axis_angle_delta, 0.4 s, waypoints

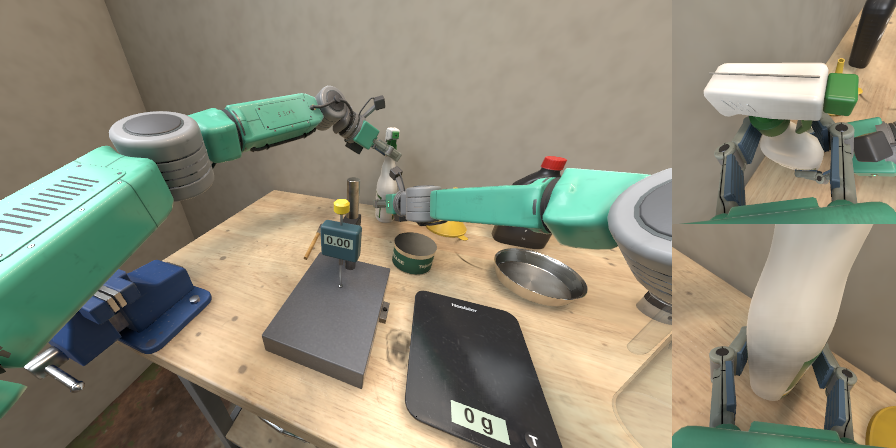R 793 92 956, 80 43 -41, 47 -88 0, 57. L 797 99 1104, 53 -66 -53, -79 -62 -1, 50. Base. Camera 132 32 1262, 81 28 -51, 32 -95 0

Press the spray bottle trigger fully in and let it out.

right position: 0.0 0.0 0.0; rotation: 0.75 -0.52 -0.40 0.1; gripper: 4.3
left position: -0.2 -0.2 0.0; rotation: -0.05 0.53 -0.85 0.9; gripper: 8.4
base: 0.0 -0.1 0.0
